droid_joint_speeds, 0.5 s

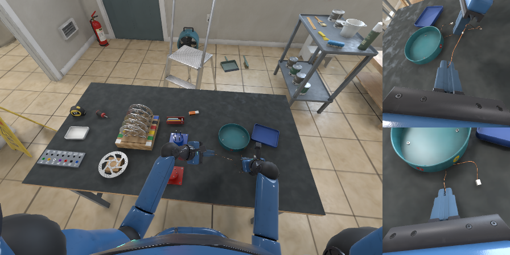R joints 12 -12 109 14 -64 156, 486 -254 821, 58 10 -81, 17 -99 0, 2. L joints -20 0 103 42 -66 92, 480 -75 899, 30 -76 -57, -88 0 -47, 2. Torso joints 695. Base. Camera 104 3 1611, 59 2 -81, 4 -100 0

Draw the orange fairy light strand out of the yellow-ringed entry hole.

[0.11, -0.06, 0.02, 0.13, 0.07, -0.20, 1.00, 0.00, 0.00, 0.00, 0.00, 0.00, 0.00, 1.00, 0.000, 0.000, 0.000, 0.000]
